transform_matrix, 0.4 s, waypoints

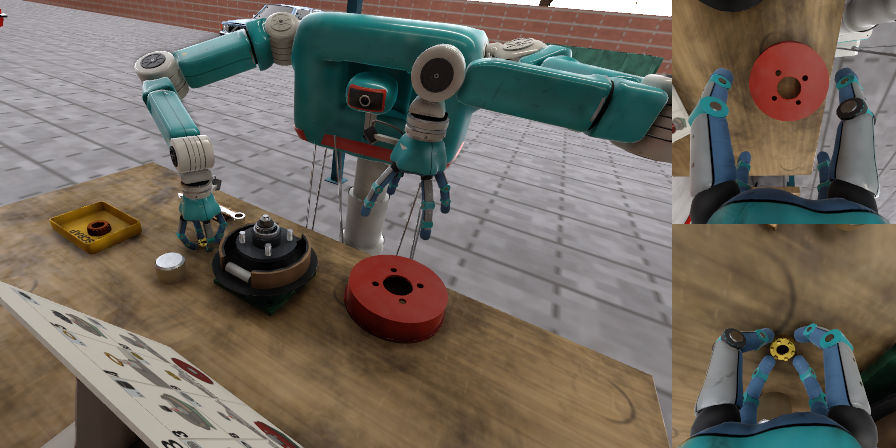R 407 -248 12, -1 0 -100, 44 90 -1, 34, tips 0 -24 123, 24 0 123, 0 24 123, -24 0 123. L 358 181 220, -1 0 -100, -78 -63 1, 126, tips 0 73 123, 72 0 123, 0 -72 123, -73 0 123. Base. Camera 872 271 488, -78 -33 -53, -44 89 9
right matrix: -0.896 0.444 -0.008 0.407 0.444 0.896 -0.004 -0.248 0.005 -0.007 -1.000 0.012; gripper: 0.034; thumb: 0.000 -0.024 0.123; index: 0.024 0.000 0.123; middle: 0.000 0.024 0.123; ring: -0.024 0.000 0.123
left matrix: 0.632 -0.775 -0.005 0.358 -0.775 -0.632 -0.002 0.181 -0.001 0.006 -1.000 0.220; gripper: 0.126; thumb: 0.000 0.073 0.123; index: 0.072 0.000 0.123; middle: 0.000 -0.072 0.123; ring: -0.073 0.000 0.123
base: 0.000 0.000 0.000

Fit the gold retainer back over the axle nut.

right matrix: -0.896 0.445 -0.006 0.407 0.445 0.896 -0.004 -0.248 0.004 -0.006 -1.000 0.011; gripper: 0.007; thumb: 0.000 -0.009 0.118; index: 0.003 0.000 0.115; middle: 0.000 0.003 0.115; ring: -0.003 0.000 0.115
left thumb: 0.000 0.073 0.124; index: 0.072 0.000 0.124; middle: 0.000 -0.072 0.124; ring: -0.073 0.000 0.124
